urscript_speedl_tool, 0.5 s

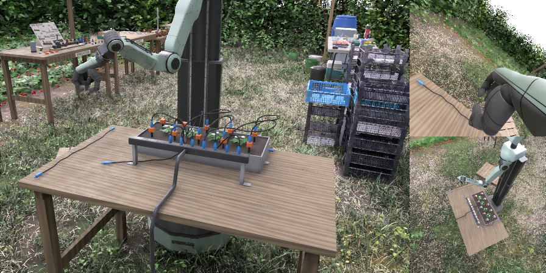R -509 433 1546, -5 100 1, -96 -5 26, 10, tips 22 36 128, 23 77 130, 8 52 89, -13 49 79. Base. Camera 1507, 1 38 93, 100 -3 0

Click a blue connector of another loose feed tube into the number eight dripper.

speedl(in_tool([0.000, 0.000, 0.000, 0.00, 0.00, 0.00]), a=5)
rq_move(233)
set_thumb([0.000, 0.000, 0.000])
set_index([0.000, 0.000, 0.000])
set_middle([0.000, 0.000, 0.000])
set_ring([0.000, 0.000, 0.000])
set_base([-0.264, 0.007, -0.113])
